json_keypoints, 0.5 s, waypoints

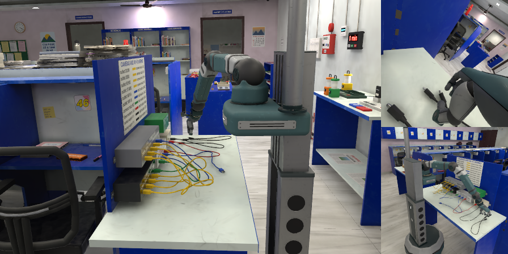R 341 -658 37, 10 3 -99, 23 -97 -1, 18, tips 17 24 107, 17 70 108, 6 44 75. Base. Camera 189 1177 546, 8 -97 -24, -100 -7 -3
{"arm": {"points": [329.0, -661.5, 155.8, 336.9, -639.2, 36.6, 345.7, -676.4, 36.4], "thumb": [16.9, 23.5, 106.5], "index": [16.9, 69.8, 107.9], "middle": [6.0, 43.7, 74.6]}, "base": [0.0, 0.0, 0.000]}

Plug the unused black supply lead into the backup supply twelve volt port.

{"arm": {"points": [350.4, -658.0, 130.6, 358.2, -639.2, 11.3, 366.8, -670.5, 11.3], "thumb": [17.0, 25.4, 105.8], "index": [17.4, 65.6, 107.3], "middle": [6.0, 43.7, 74.3]}, "base": [0.1, 0.0, 0.000]}
